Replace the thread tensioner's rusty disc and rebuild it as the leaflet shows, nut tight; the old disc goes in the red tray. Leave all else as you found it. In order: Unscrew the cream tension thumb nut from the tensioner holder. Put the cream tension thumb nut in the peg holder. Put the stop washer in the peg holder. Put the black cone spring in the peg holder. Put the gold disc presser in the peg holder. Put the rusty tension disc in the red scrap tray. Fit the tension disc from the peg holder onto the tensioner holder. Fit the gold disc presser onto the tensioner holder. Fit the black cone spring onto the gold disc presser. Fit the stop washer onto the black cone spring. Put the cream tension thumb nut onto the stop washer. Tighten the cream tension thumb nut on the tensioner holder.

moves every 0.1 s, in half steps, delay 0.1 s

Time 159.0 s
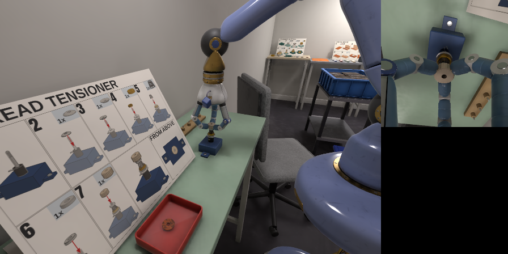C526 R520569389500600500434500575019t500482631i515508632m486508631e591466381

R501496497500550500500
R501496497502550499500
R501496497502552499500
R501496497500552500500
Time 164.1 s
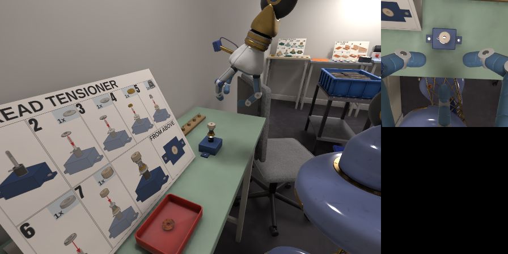C526 R532543383467593517579517559055t500465637i531517637m469518637e615453331

hold
hold
hold
hold
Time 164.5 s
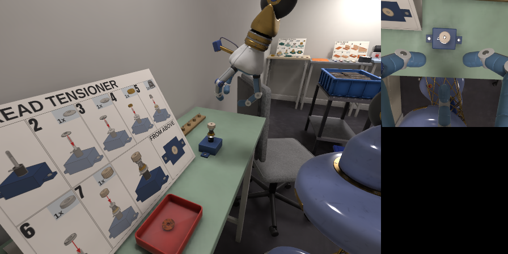C526 R532543383467593517579517559055t500465637i531517637m469518637e615453331

hold
hold
hold
hold
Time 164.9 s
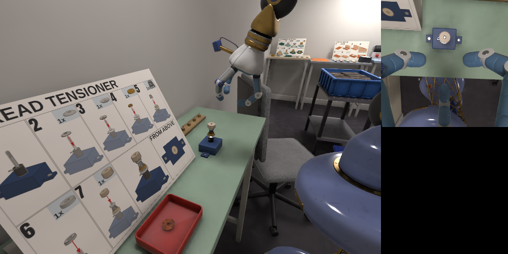C526 R532543383467593517579517559055t500465637i531517637m469518637e615453331

done
